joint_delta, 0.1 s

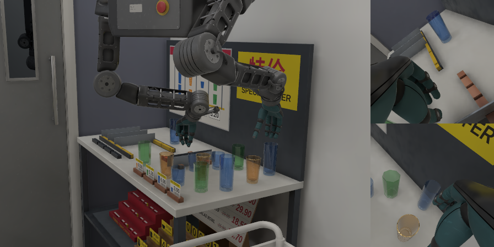R joints -58 2 17 138 32 -54 -11, 195 -284 189, -13 20 -97, 99 -2 -14, 96, tips 15 -12 123, 21 106 124, 4 106 125, -13 107 122. L joints -11 6 -51 94 -42 -101 113, 280 85 86, 3 6 -100, -44 -89 -7, 15, tips 14 -32 124, 24 -62 126, 6 -62 125, -10 -40 66. Torso joints 644. Base. Camera -1128 -829 519, 82 54 -20, 55 -83 1

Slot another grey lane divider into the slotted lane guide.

R500500500500501500500500 L501474489462489506520501t500500500i500500500m500500500r500500500 B500500500
